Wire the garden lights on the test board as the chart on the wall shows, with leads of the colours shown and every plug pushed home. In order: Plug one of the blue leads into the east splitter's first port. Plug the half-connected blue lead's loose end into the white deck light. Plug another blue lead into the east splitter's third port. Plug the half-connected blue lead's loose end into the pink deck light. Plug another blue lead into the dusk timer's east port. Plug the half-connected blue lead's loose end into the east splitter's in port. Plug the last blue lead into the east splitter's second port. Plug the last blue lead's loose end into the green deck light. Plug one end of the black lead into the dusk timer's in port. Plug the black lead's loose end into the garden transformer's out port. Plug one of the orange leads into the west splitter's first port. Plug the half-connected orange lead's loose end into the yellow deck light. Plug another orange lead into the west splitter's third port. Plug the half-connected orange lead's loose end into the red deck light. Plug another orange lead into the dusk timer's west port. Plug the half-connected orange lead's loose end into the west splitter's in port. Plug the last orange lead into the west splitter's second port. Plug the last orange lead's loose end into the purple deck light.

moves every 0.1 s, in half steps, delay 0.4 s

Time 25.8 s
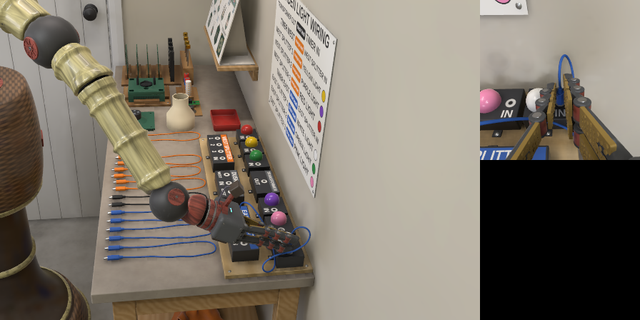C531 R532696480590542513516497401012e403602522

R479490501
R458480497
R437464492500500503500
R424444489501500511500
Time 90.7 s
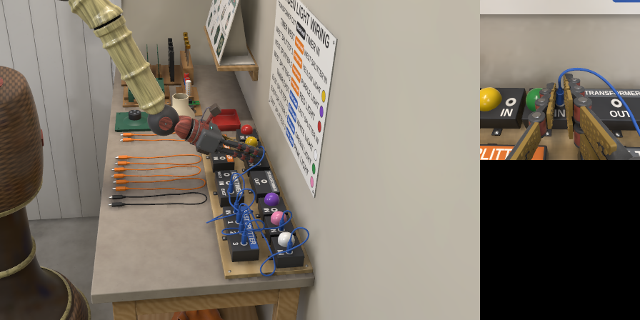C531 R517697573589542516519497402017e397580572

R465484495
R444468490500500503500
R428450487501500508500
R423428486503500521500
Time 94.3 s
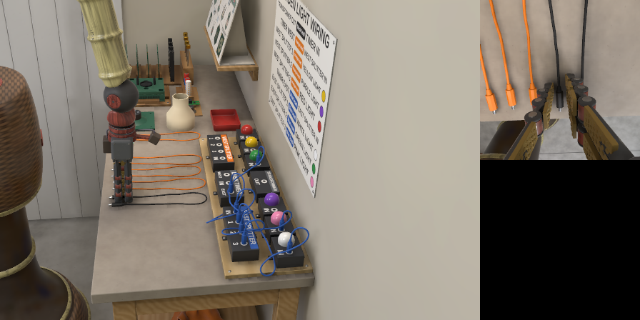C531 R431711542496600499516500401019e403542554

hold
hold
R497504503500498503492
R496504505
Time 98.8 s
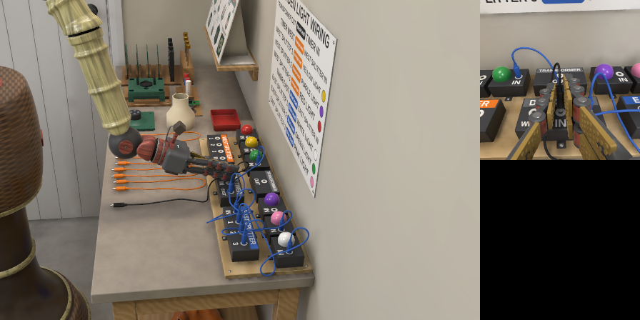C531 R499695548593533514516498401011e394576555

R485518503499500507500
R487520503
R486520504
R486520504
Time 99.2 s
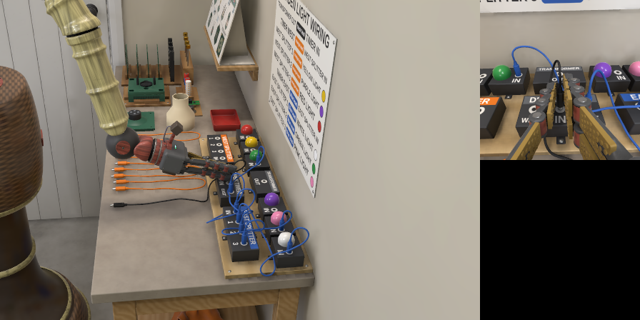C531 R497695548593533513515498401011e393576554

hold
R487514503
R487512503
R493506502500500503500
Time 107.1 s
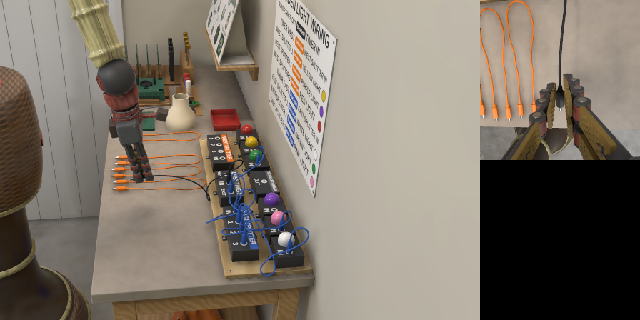C531 R451687536520596518514516402011e388530549

R632470531499506450500e529538518
R633480534497506451500
R633488534494506451500
R629492536494504451500
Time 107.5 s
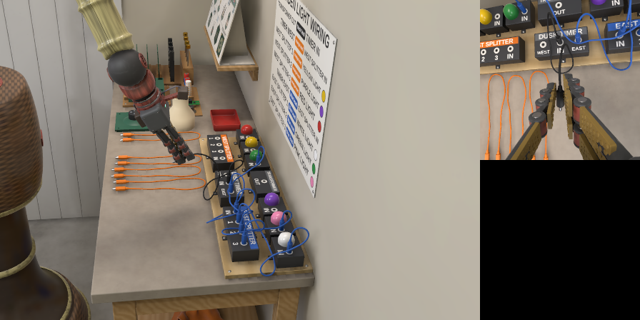C531 R477676541548585523515517403011e389532552

R612504530493502455500
R589526524493502461500
R566552518495502468500
R548568514496502473500
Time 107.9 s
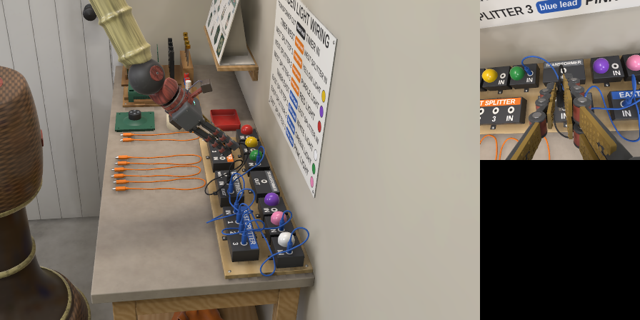C531 R504675548573566519517509402011e396543556

R535562511498500480500
R521546509499500486500
R511524506500500490500
hold
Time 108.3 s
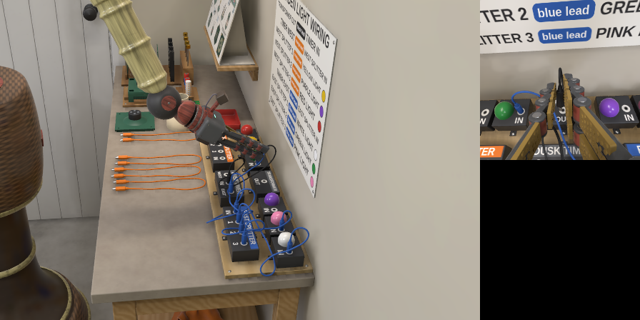C531 R520684551586549516517502402011e404562558

R499498502
hold
hold
hold
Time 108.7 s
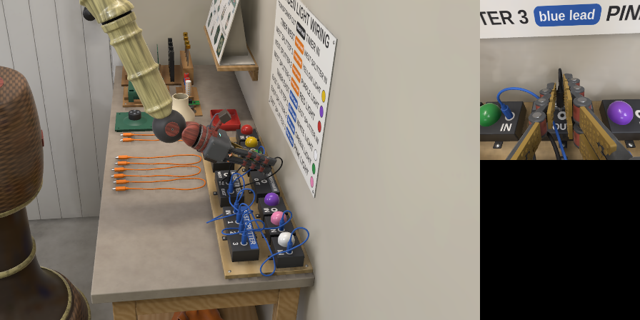C531 R523690552589542516518500402011e408571557

hold
R497510500497500500500
R498522499494500501500
R497526500496500499500
R496516499
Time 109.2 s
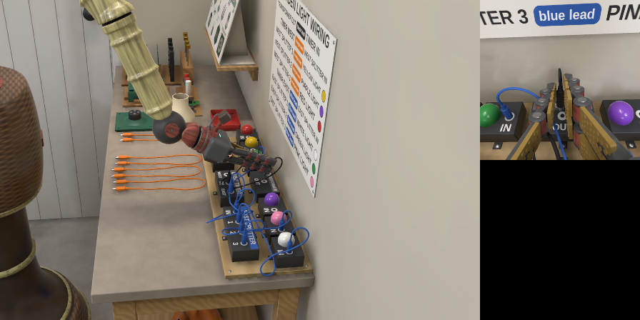C531 R523691552589543516518500402011e408572557

R487508500
R480504499499500502500
R476506498
R476510498
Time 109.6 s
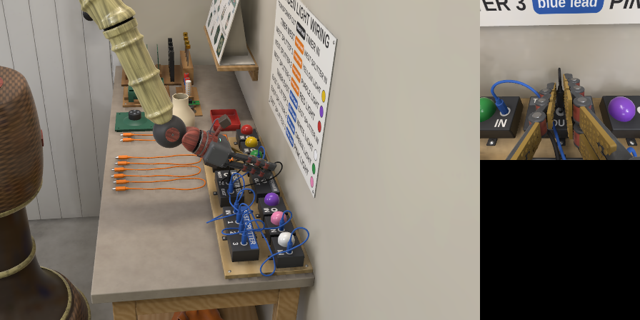C531 R524695552589543515518498402011e409575557

R480516499501502506500
R483522502499502507500
R486524504499500507500
R486524504
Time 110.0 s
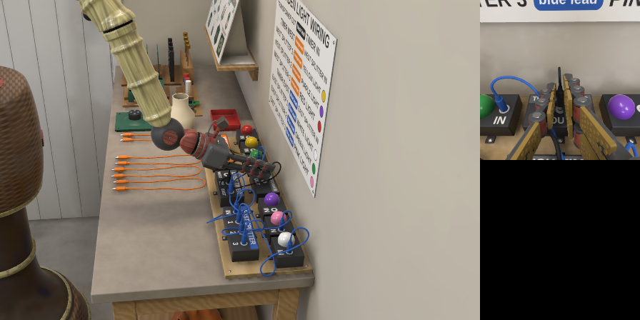C531 R522695552590542515518497402011e409575557

R487522503499500507500
R487516503
hold
hold
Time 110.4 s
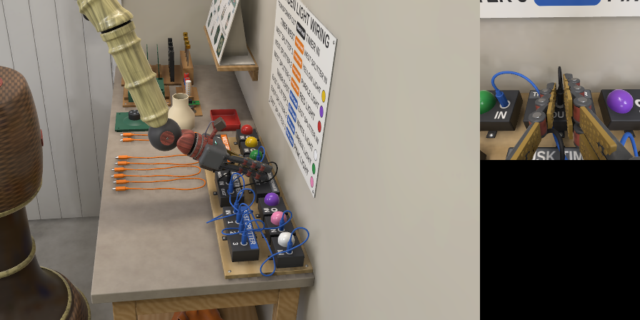C531 R521697551589543514517497402011e409576557

R492508501500500503500
R494500501500500500500
R497498500
R497498500500500500500
hold
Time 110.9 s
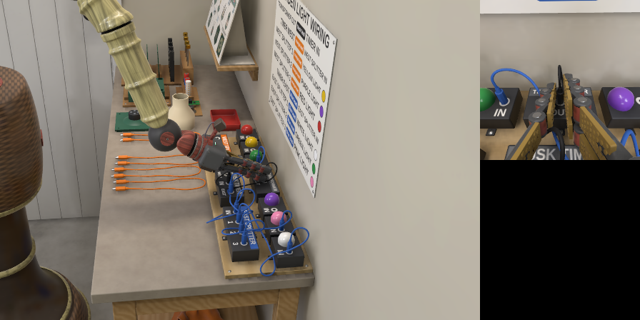C531 R521697551589543514517497402011e409576557

hold
R497496500
hold
hold
hold
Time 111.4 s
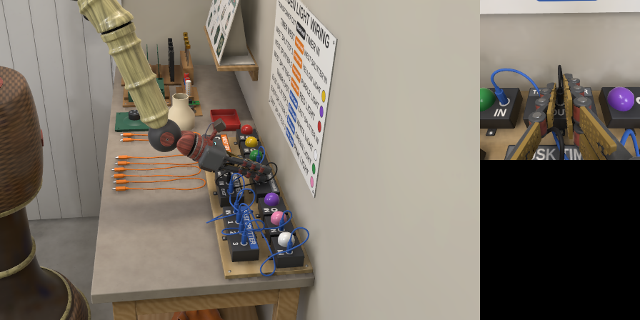C531 R521697551589543514517497402011e409576557

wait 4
R497496500500500500510
R497496500500500500508
hold
hold
hold
R497494503
hold
R496496502499500502500
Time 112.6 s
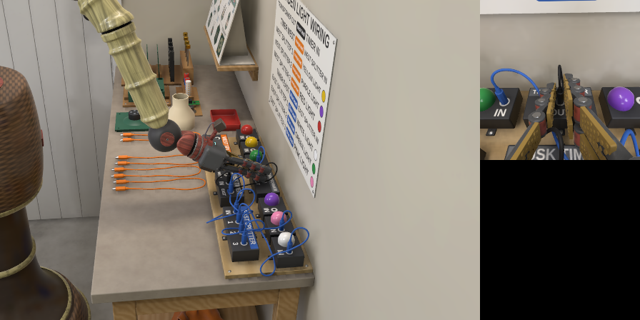C531 R521697551589543515517498402016e409576557

R494496501499500507500
R494494501498500519500
R493490499496500527500
R480478499498498537500
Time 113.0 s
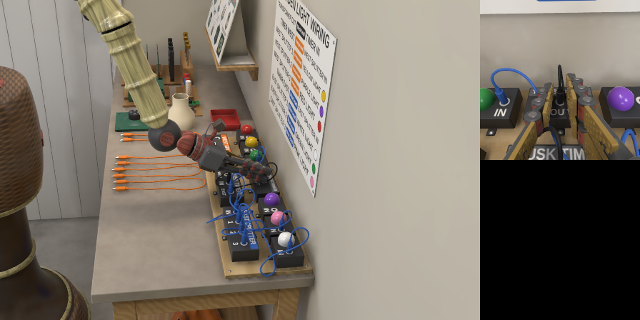C531 R521697551589543514517497402019e409575557

R460466495507498545500
R448442488510498544500
R440426485509498539500
R435416485509498533500
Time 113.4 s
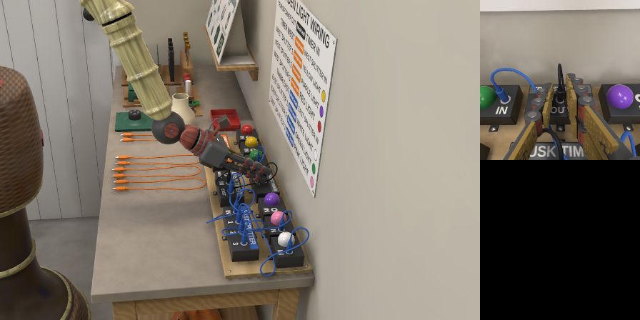C531 R519696551582555514518498402019e408567558

R422420488509496533500
R406432488508494535500
R388458488504494537500
R372484488498494537500
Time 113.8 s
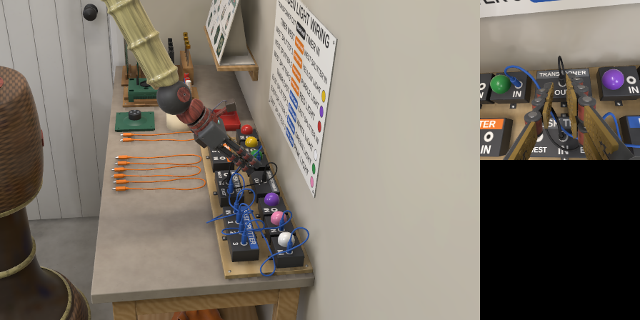C531 R510685549564575519518509402019e403546556

R363508491495494537500
R364518492492494538500
R366534493490494538500
R370544494485494537500
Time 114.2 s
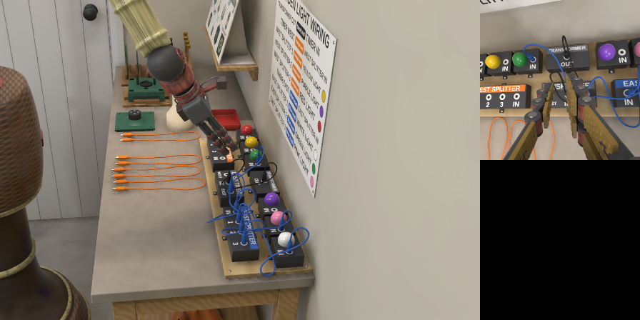C531 R491673546545586523517517403019e395532555

R377558495482496534500
R386566497478496533500
R402566497477498531500
R420558499480498525500
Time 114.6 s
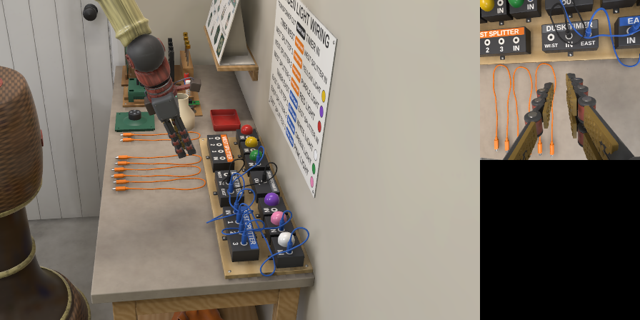C531 R464678544522596518517515403019e390527555

R444542498486500517500
R460528501490500512500
R479510501
hold
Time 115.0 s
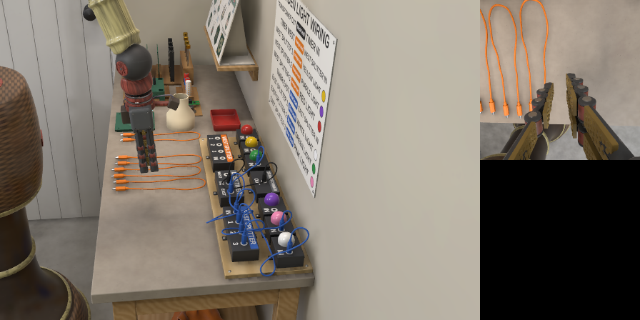C531 R444691543502600505517505402019e394530557

hold
hold
hold
B501504500
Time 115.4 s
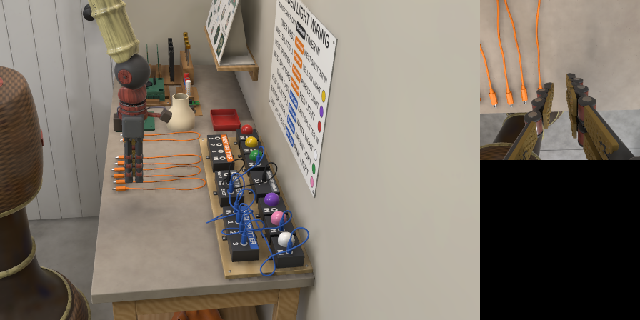C531 R438696543495600499517500401019e396532558

B502513500
B504524500
B506535500
B509545499
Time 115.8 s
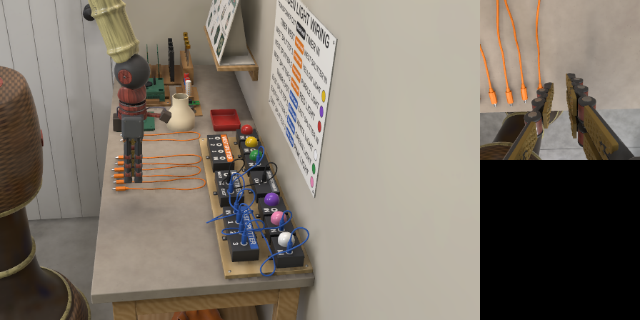C531 R437696543495600499517500401019e396533559

B510554499
B511561500
B512567500
B513570499
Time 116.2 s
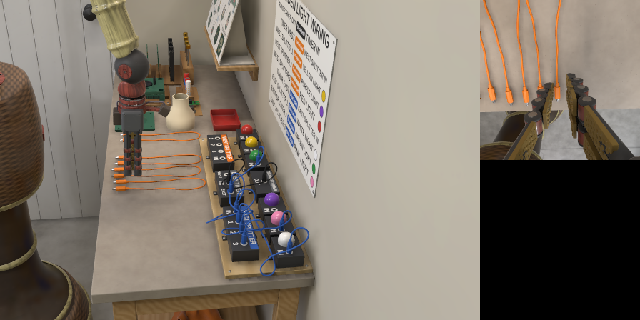C531 R435696556495600499517500401019e394532572

B513571499
B513571500
B513568500
B512564500
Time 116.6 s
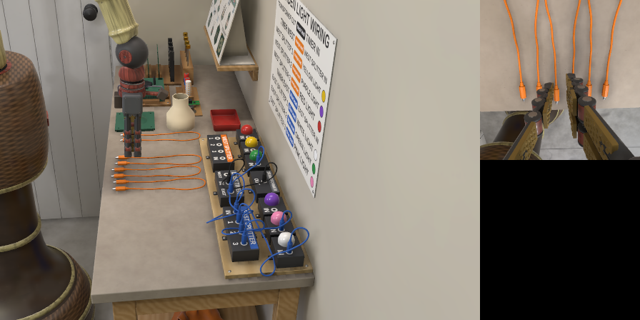C531 R431696582495600499517500401019e390532598

B510557500
B509550500
B507540499
B505529499
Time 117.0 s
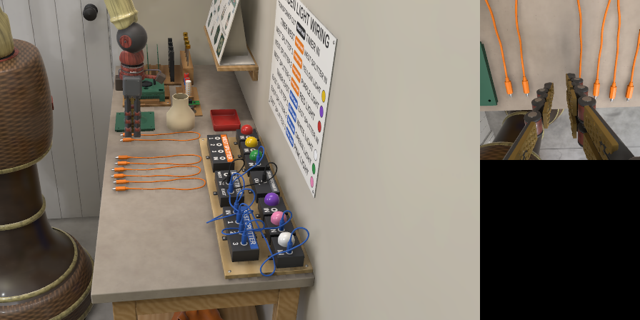C531 R426696610495600499517500401019e385533625

B503518500
hold
hold
hold
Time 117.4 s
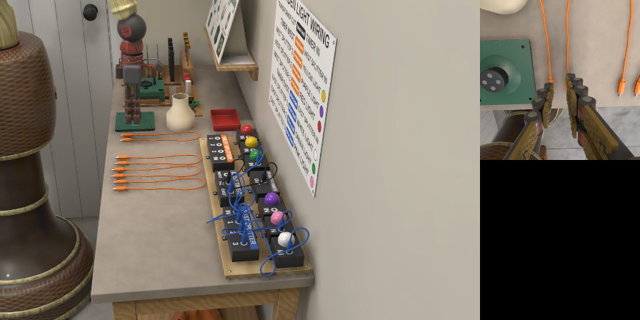C531 R423696627495600499516499401019e382533642

hold
hold
hold
hold
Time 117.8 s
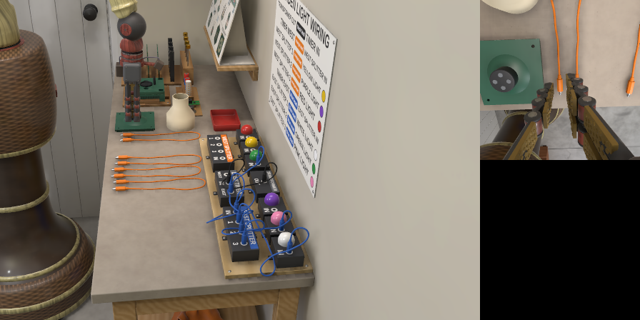C531 R423696628495600499516500401019e382533644

hold
R497508500
R496520499
R493542499
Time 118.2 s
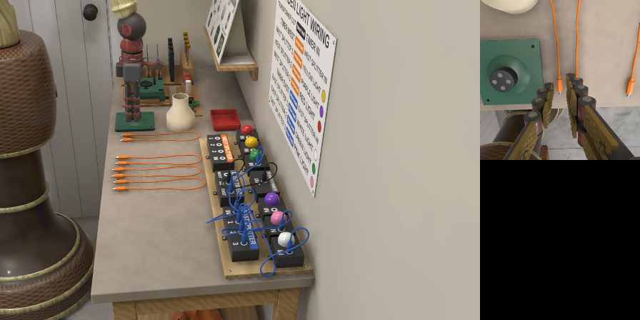C531 R423696628495600499517500401019e382533644

R493554499
R493550499
R496536499
R496524499
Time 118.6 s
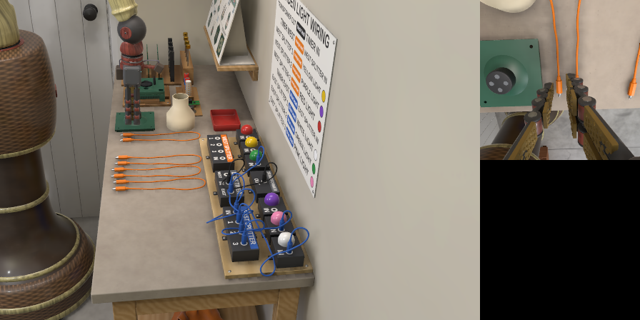C531 R423700628495600499516500401019e384536643

R494520501
R499510502
R499502502
hold
